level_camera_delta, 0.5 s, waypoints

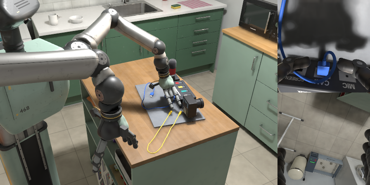R -79 620 614, 0 100 0, 65 0 76, 126, tips 0 -75 145, 23 74 147, 0 74 147, -23 74 147. L 169 861 1278, 24 97 -1, -26 7 96, 40, tips 0 30 130, 23 -102 130, 0 -27 130, -23 -103 129. Base. Camera 900, 0 54 84, 100 0 0

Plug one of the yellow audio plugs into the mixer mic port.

R500500500500500500500 L489475509500500500501t500500499i500499500m500500500r500500500 B500500500
